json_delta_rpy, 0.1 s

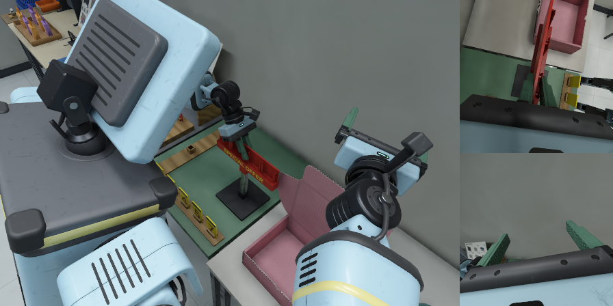R 513 -305 610, 89 44 -7, 43 -89 -13, 110. L 495 47 246, 6 -53 -85, -99 -12 1, 13. Base. Camera 54 -479 974, 40 56 -73, 82 -57 1

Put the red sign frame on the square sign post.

{"left": {"position": {"x": 0.1, "y": 0.5, "z": -2.2}, "grip": 0.00}}
